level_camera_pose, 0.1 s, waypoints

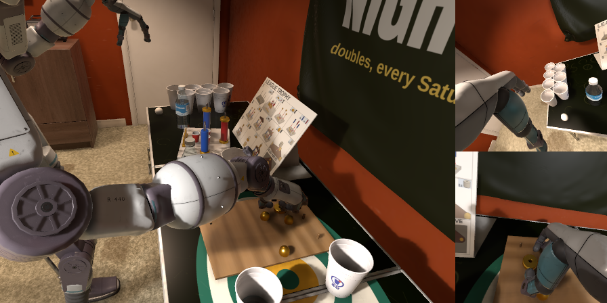R 195 603 665, 4 94 35, 100 -2 -5, 29, tips 24 24 133, 25 93 135, 9 55 93. L -418 249 1364, 1 100 3, -69 3 -72, 119, tips 21 14 152, 30 -130 154, 6 -130 154. Base. Camera 624, 2 52 86, 100 -5 0
R549651416504594535600498495029t500500500i500500500m500500500 L396562591501600503431503428119t500500500i500500500m500500500 B500500500

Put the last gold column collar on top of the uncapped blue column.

R549654417504594535600498495030 L396562591501600502430502428119
